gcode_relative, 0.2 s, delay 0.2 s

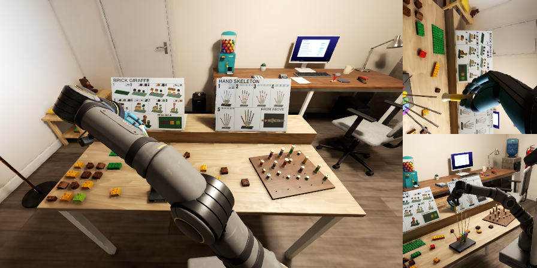R 454 318 1103, 16 -54 -82, 96 30 0, 7, tips 13 29 104, 20 49 105, 5 48 105. Base. Camera 25 154 1415, 78 -6 -62, -7 -100 0

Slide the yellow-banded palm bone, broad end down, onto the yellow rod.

G91 G1 X-0.1 Y-0.5 Z0.5 A0.0 B0.0 C0.0 S0.0
